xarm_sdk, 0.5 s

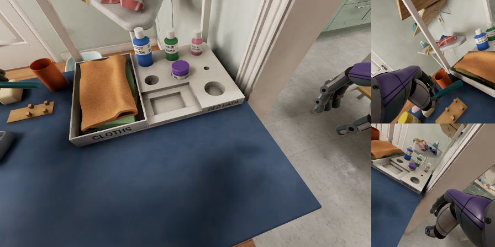R 405 -228 122, 0 0 -100, 94 35 0, 34, tips 15 22 124, 21 71 126, 4 71 125, -12 72 122. L 413 466 109, 22 1 -98, -96 -19 -22, 7, tips 15 -34 124, 24 -58 125, 7 -55 125, -10 -42 56. Base. Head 8 56. Camera 197 10 356, 55 8 -83, 14 -99 0
right.set_servo_cartesian([405.0, -228.2, 122.1, 179.9, -0.1, 110.5])
right.set_gripper_position(299)
right.move_thumb(14.9, 22.3, 124.4)
right.move_index(20.9, 70.9, 125.6)
right.move_middle(3.9, 71.4, 125.5)
right.move_ring(-12.2, 71.7, 121.7)
left.set_servo_cartesian([413.2, 465.8, 109.1, -167.3, -2.0, -79.3])
left.set_gripper_position(60)
left.move_thumb(15.0, -34.5, 124.1)
left.move_index(24.2, -57.9, 125.1)
left.move_middle(6.6, -54.7, 124.6)
left.move_ring(-9.9, -42.4, 56.0)
base.move(0.0, 0.0, 0.0)
head.move(7.9, 56.0)

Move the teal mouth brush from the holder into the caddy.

right.move_thumb(14.8, 21.6, 124.5)
right.move_index(20.9, 70.8, 125.7)
right.move_middle(3.9, 71.6, 125.6)
right.move_ring(-12.4, 71.2, 121.9)
left.set_servo_cartesian([426.0, 443.8, 139.8, -156.7, 8.0, -93.2])
left.set_gripper_position(0)
left.move_thumb(17.0, -44.5, 122.1)
left.move_index(22.9, -52.7, 123.3)
left.move_middle(5.7, -50.7, 123.6)
left.move_ring(-9.9, -43.4, 56.0)
head.move(7.9, 55.9)
